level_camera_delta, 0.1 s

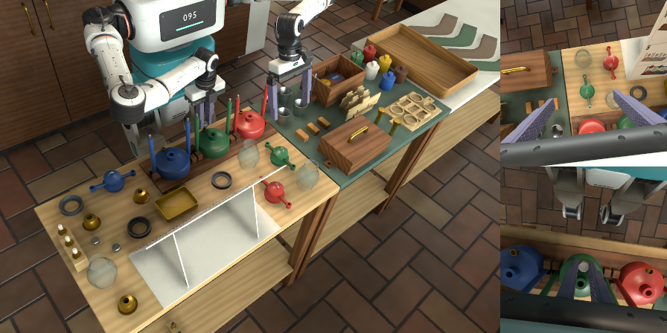R -62 981 1024, 0 100 0, 77 0 64, 22. L 209 830 964, 17 97 -20, -77 0 -64, 128. Base. Camera 1059, 8 76 65, 100 -10 0

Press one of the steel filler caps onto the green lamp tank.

R500513500500500500490 L500500500 B500500500
